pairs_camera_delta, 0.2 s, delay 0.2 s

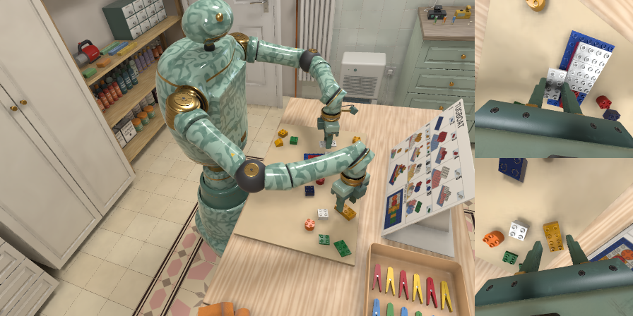R 353 148 916, 13 72 68, 84 -44 30, 47. L 357 -62 1119, 13 72 68, -8 69 -72, 30. Base. Camera 834, -13 -72 -68

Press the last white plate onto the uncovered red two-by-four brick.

R: position x=+0 y=+0 z=+0 | L: position x=-49 y=+42 z=-25 rotation rx=+0.3 ry=+2.8 rz=+3.0 grip=-30 | base forward=+0 left=+0 turn_left=+0.0
